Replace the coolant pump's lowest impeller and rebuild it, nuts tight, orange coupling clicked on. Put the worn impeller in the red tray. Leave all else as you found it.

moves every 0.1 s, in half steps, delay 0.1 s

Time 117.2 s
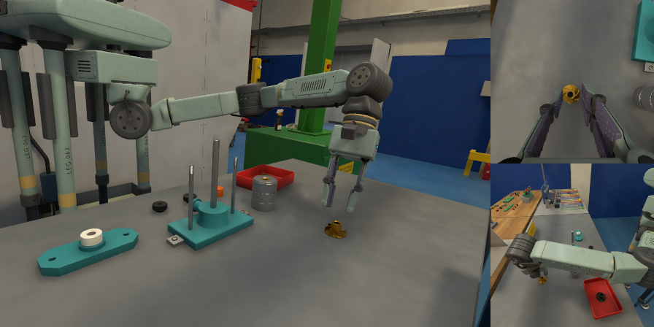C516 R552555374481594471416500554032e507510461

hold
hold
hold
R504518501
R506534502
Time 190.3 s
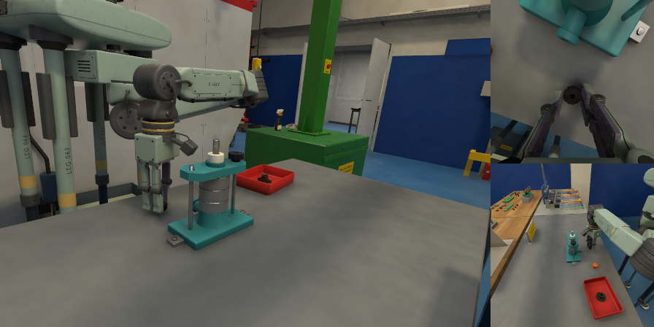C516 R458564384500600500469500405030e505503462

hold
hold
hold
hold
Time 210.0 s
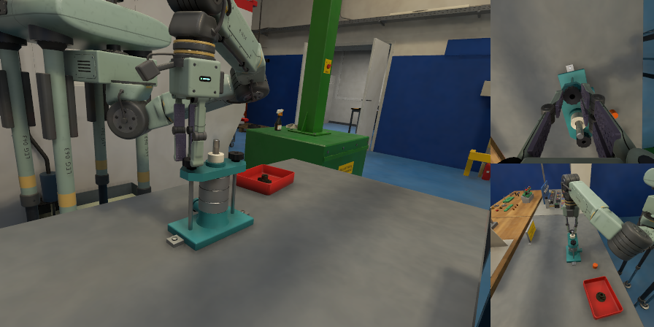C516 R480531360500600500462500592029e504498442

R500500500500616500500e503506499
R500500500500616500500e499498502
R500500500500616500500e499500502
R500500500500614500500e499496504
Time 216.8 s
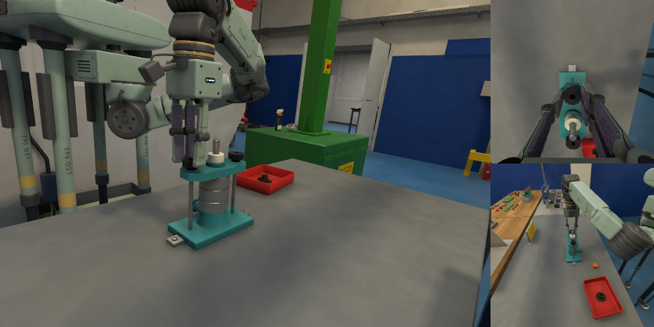C516 R480531360500600500436500577029e503498442

R499500502500614500500e497494501
R500500500500616500500e501502498
R500500500500614500500e500500500
R500500500500614500500e503508497
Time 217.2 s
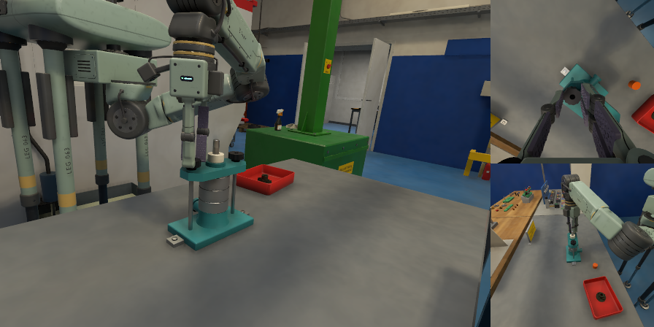C516 R480531360500600500514500599029e503498442

R502500501500616500500e500500500
R502500501500612500500e500500500
R500500500500616500500e499496504
R500500500500614500500
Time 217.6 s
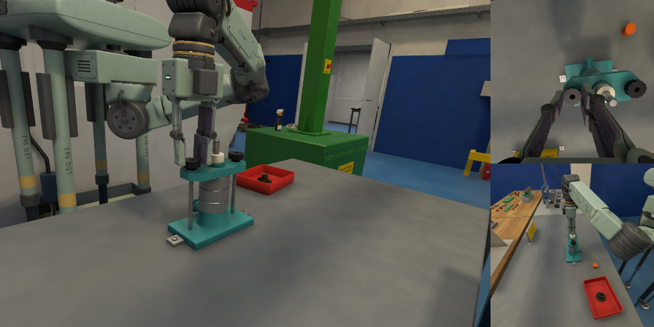C516 R480531360500600500588500547029e504498442

R500500500500606500500
R500500500500568500500
hold
R500500500500504500500
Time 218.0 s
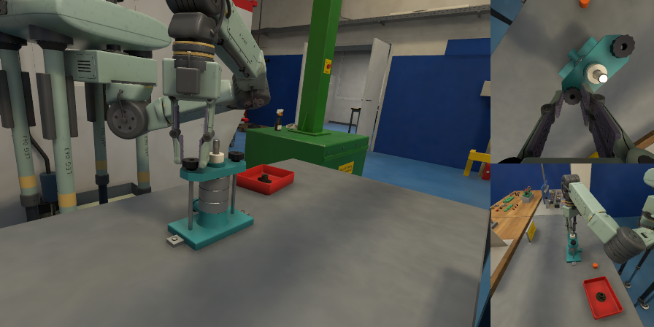C516 R480531360500600500600500498029e505503440

hold
R500500500500500500510
R500500500500500500507
hold
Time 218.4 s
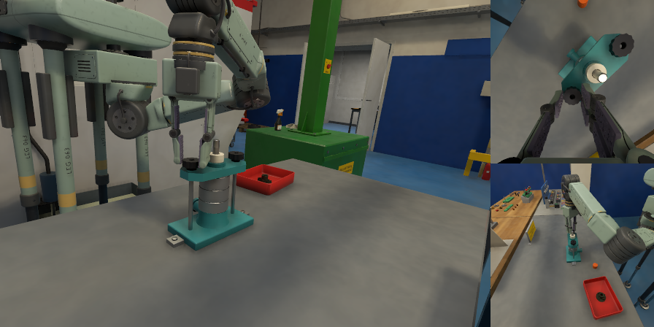C516 R480531360500600500600500498033e505503440

hold
R500500500500492500500
R500500500500454500500e493478512
R500500500500414500500
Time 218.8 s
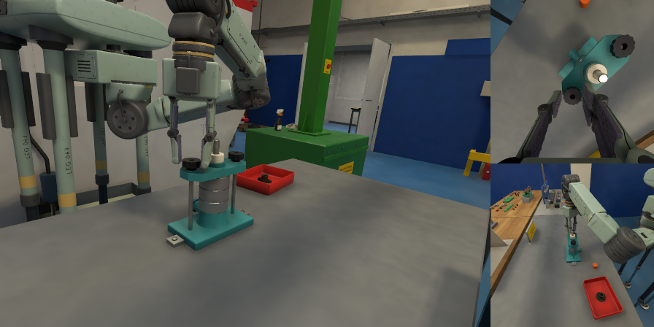C516 R480531360500600500600500504036e505503440

R500498500500394500500
R500498500500390500500
R502500501500390500500
R500500500498388499500
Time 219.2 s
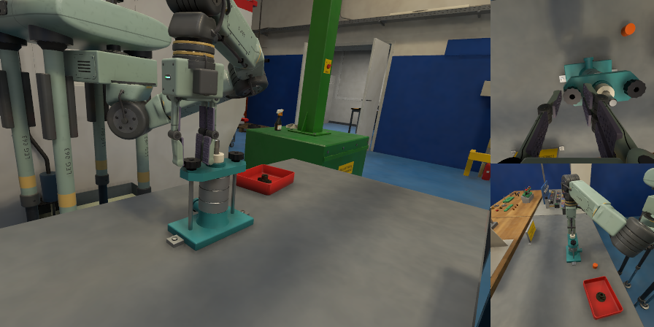C516 R480531360500600501562500579036e501492444

R500500500498388499500e490478509
R500500500500390500500e500500500
R501500498499390502500e500500500
R500500500500390500500e503504499
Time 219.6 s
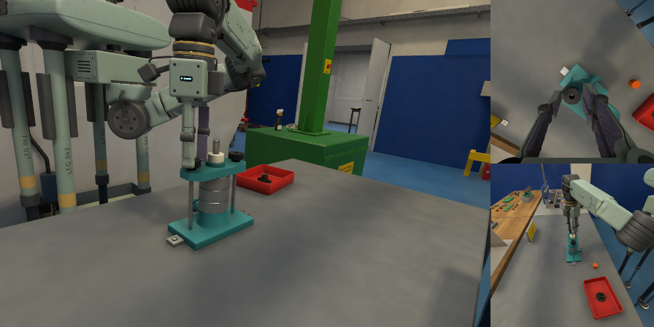C516 R480531360500600500484500599036e500489446

R499500502500390500500e502502501
R498500499500390500500e503504499
R500500500500390500500e501502498
R500500500500388500500e500500500
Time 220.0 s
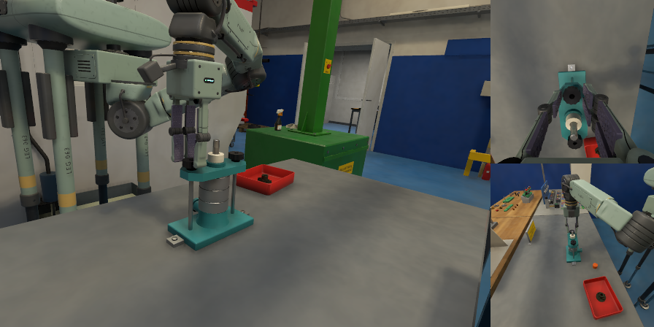C516 R480531360500600500424500565036e500490446

R502500501500390500500e503504499
R500500500500390500500e497494503
R500500500500388500500e497496501
R500500500500388500500e497496501
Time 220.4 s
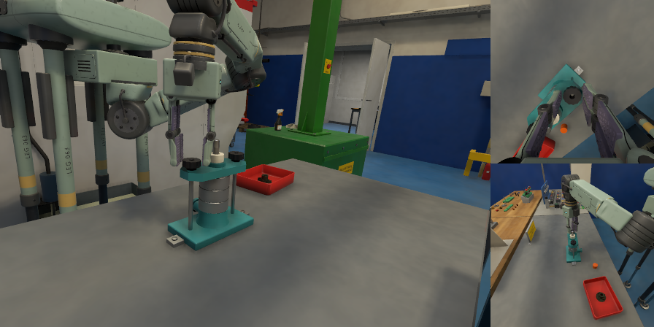C516 R480531360500600500402500478036e500489446

R500500500500390500500e501500498
R500500500500388500500e503504499
R498500499500392500500e500500500
R500500500500390500500e501504498
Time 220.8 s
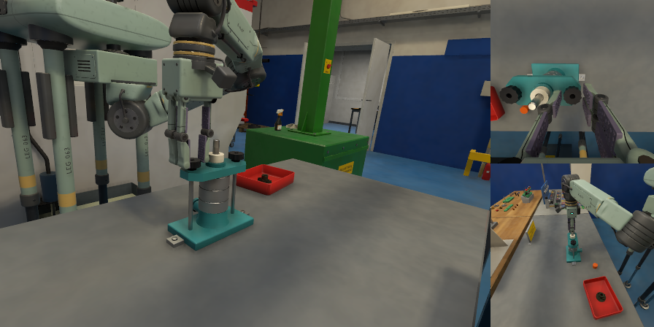C516 R480531360500600500448500415036e500489446

R500500500500388500500e500500500
R500500500500386500500e500500500
R500500500500386500500e501502498
R500500500500392500500e500500500
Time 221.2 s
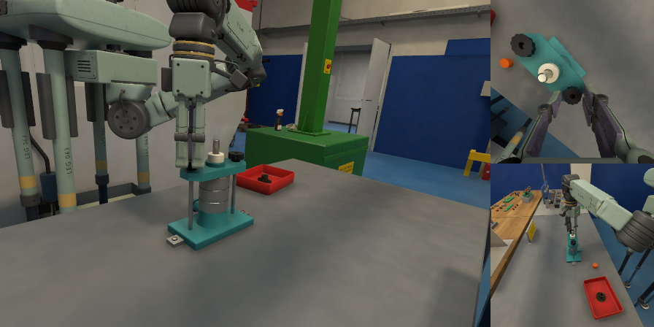C516 R480531360500600500518500402036e500490446

R500500500500392500500
R500500500500396500500
R500498500500434500500
hold
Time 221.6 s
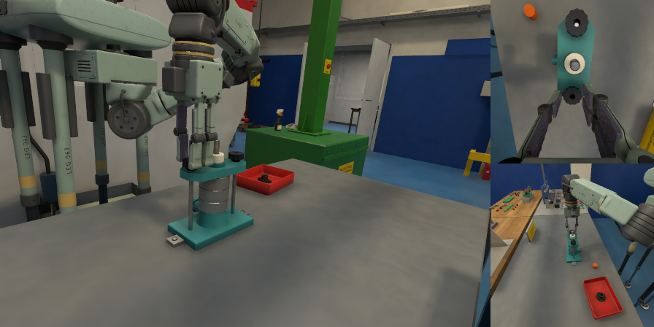C516 R480531360500600500582500442036e497484447

hold
R500500500500500500463
R500500500
hold
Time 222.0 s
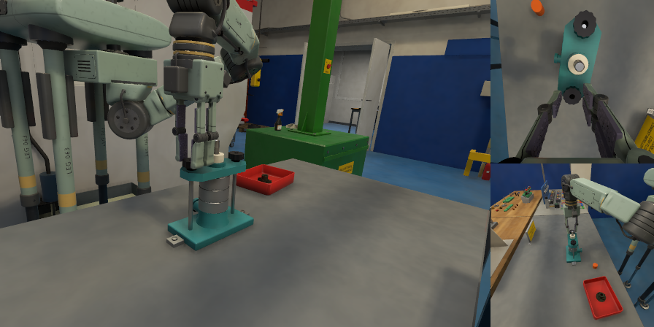C516 R480531360500600500583500444033e497484447

hold
hold
hold
hold
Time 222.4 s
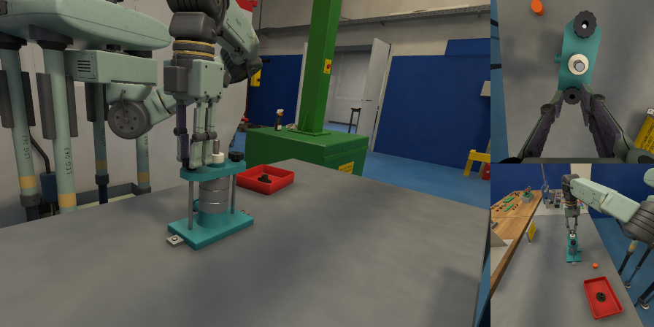C516 R480531360500600500583500444030e497484447

hold
R500500500500508500500
R500500500500546500500e515526493
R500500500500588500500
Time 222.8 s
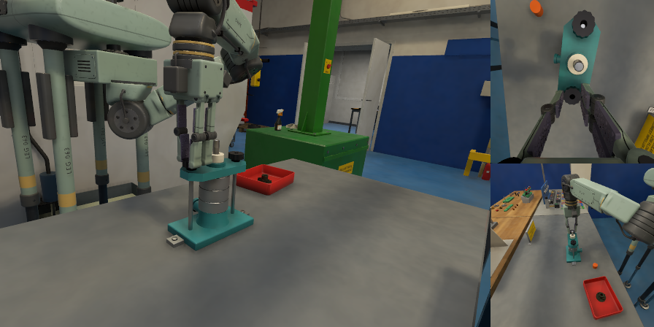C516 R480531360500600500579500439029e497484447

R500502500500610500500
R500502500500614500500
R500502500500612500500e519550482
R500502500500614500500
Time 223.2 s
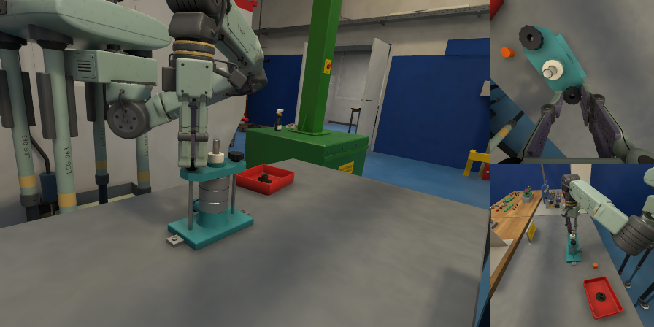C516 R480531360500600500513500401029e502493444

R500502500500616500500e507518492
R500502500500614500500e503504499
R500502500500614500500e500498500
R500502500500614500500e497496501
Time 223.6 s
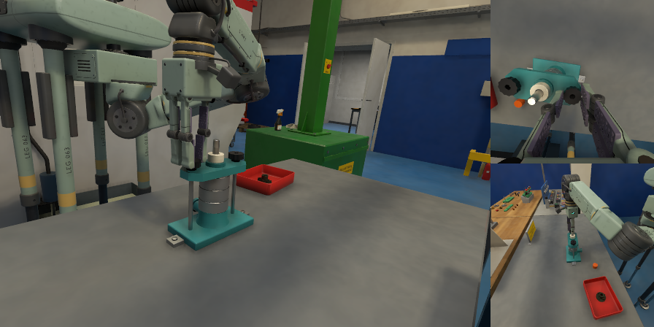C516 R480531360500600500427500431029e504498442

R500502500500614500500e498498499
R500502500500616500500e500500500
R500502500500612500500e501504496
R500502500500614500500e497494501
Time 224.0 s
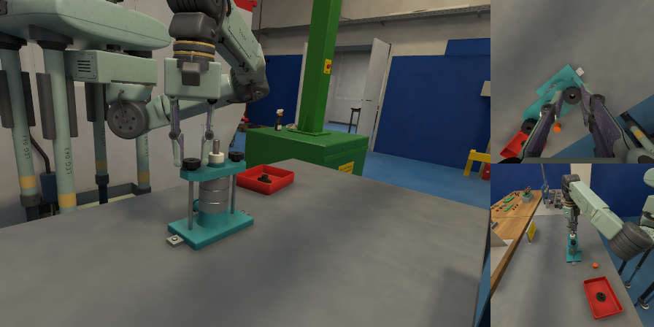C516 R480531360500600500400500497029e504498442

R500502500500614500500
R499502502500612500500e500500500
R500502500500614500500e501502498
R500502500500614500500e499496502
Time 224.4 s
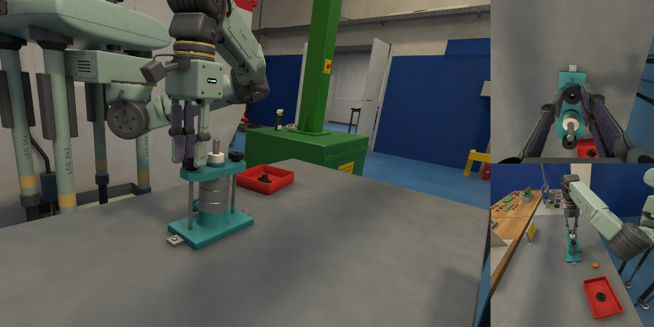C516 R480531360500600500430500572029e504498442

R500502500500616500500e500500500
R500502500500612500500e499498502
R500502500500616500500e503506499
R500502500500616500500e501502498
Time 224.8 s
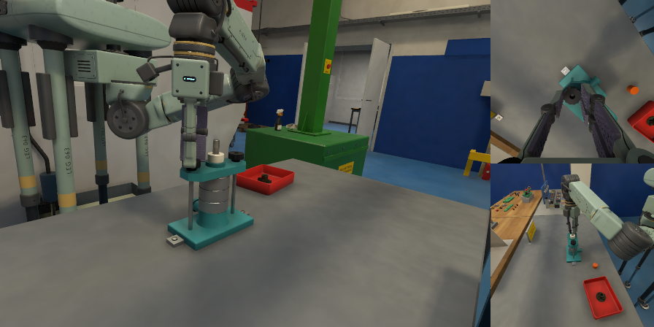C516 R480531360500600500507500600029e503498442

R500502500500614500500e499496504
R500502500500612500500e499500502
R500502500500614500500e501502503
R500502500500610500500e502504501
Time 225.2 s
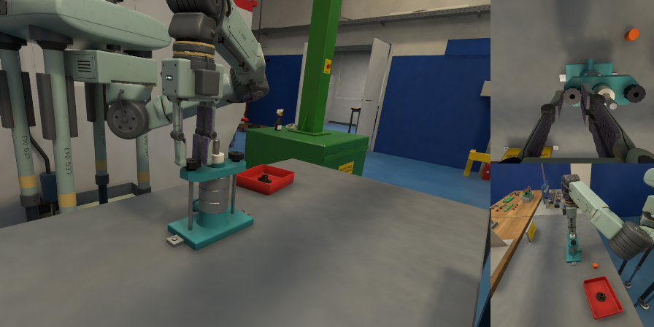C516 R480531360500600500583500555029e503498442

R500500500500602500500
R500500500500586500500
R500502500500554500500
hold
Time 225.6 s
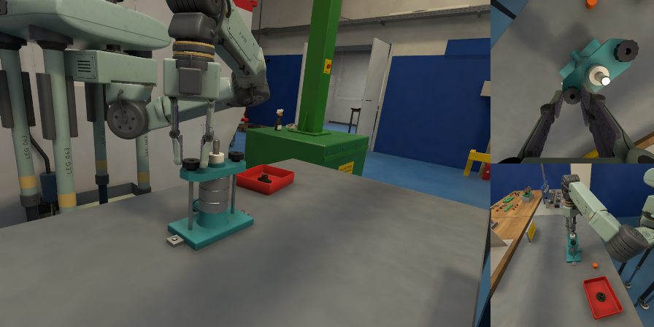C516 R480531360500600500600500503030e504501441

hold
hold
R500500500500502500510
R500500500500502500507
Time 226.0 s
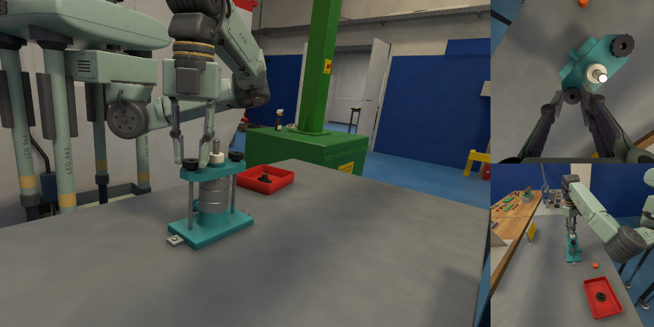C516 R480531360500600500600500499029e505502441

hold
hold
R500494500
R500484500
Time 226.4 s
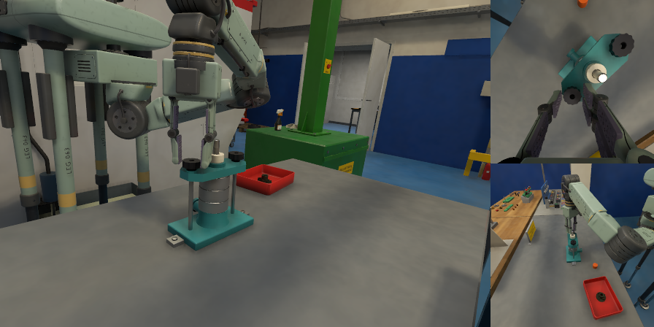C516 R480531360500600500600500498037e505502440

R500468500500496500500
R501456503500492500500
R502448511500486500505
R502446524500480500500
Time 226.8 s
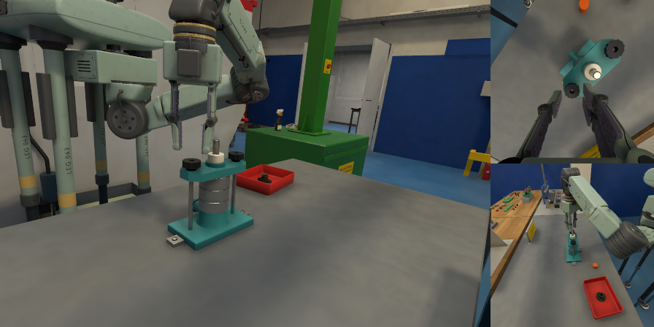C516 R480524360500600500600500502036e503499440

R506450541500476500500
R507466556500474500500
R510486572500472500500e497488573
R513500586500470500500e495496590
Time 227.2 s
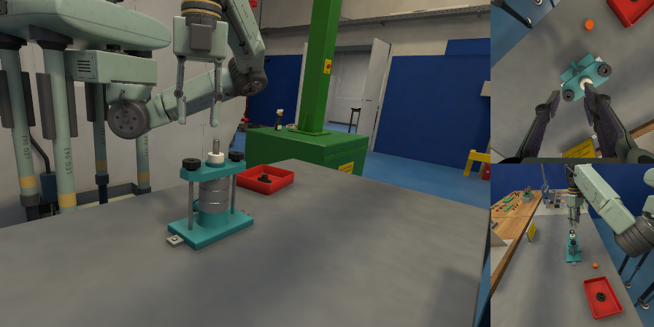C516 R482515370500600500598500519041e502493447

R513510592500468500500
R514520597502464501500e488510604
R514532595502464501500e470496617
R512544590502464501500e465500615
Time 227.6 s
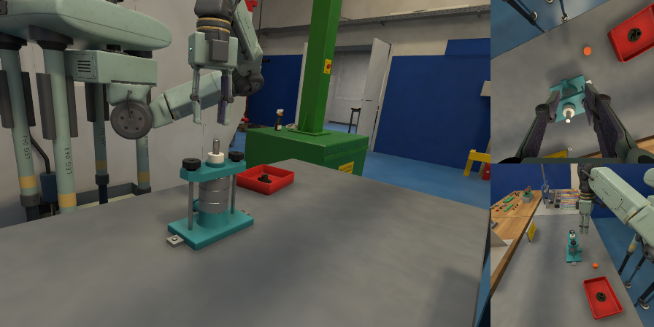C516 R484518389500600499590500543041e500494468

R512560583502462501500e469520604
R511572570501464503500e475534587
R509584557499464502500
R506590543500464500500
